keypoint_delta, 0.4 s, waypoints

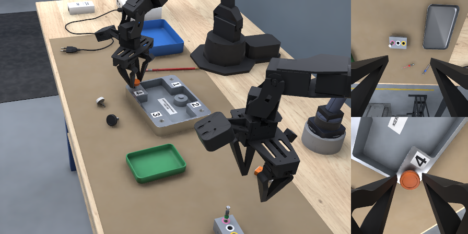R -79 648 1072, 1 100 0, -46 1 -89, 39. L 157 520 549, -3 100 -4, 34 -3 -94, 66. Camera 1552, 3 58 81, 100 -5 0

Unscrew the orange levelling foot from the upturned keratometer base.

R500500500527500458474501541
